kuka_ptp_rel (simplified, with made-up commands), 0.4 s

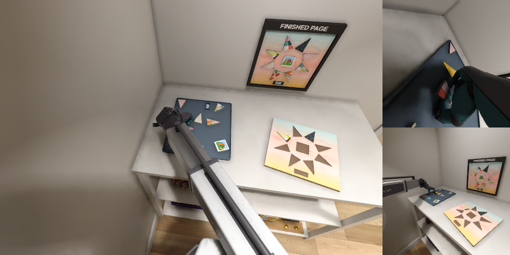R joints -55 81 175 -40 -65 43, 538 516 3, 10 -33 -94, 95 30 0, 12, tips 17 26 103, 17 70 104, 7 35 84, -8 31 75, -18 31 67. Torso joints 657. Base. Camera 20 209 770, 55 29 -78, 48 -88 0

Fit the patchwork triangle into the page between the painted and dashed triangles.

PTP_REL {A1 -0.02, A2 2.08, A3 -3.7, A4 0.58, A5 -1.61, A6 -1.42}
GRIP(0.0)
SET_thumb({thumb_x 0.5, thumb_y 1.0, thumb_z 0.2})
SET_middle({middle_x 0.1, middle_y -1.7, middle_z -5.6})
SET_ring({ring_x 0.2, ring_y -1.3, ring_z -4.7})
SET_little({little_x 1.4, little_y -1.5, little_z -6.0})
